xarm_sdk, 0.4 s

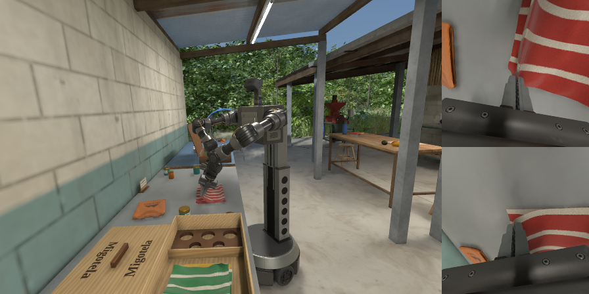R 498 -99 60, 45 -2 -89, -85 30 -44, 2. L 592 154 61, 35 -28 -89, -85 31 -43, 2. Base. Camera 978 1342 602, -40 -90 -19, -91 42 -5
right.set_servo_cartesian([497.8, -98.9, 60.2, -153.9, 6.7, -106.5])
right.set_gripper_position(19)
left.set_servo_cartesian([591.8, 154.5, 60.7, -154.2, -7.2, -113.9])
left.set_gripper_position(18)
base.move(0.0, 0.0, 0.0)

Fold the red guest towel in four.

right.set_servo_cartesian([497.2, -98.6, 57.1, -153.7, 6.7, -106.5])
right.set_gripper_position(12)
left.set_servo_cartesian([591.0, 154.9, 57.4, -153.9, -7.1, -113.9])
left.set_gripper_position(0)
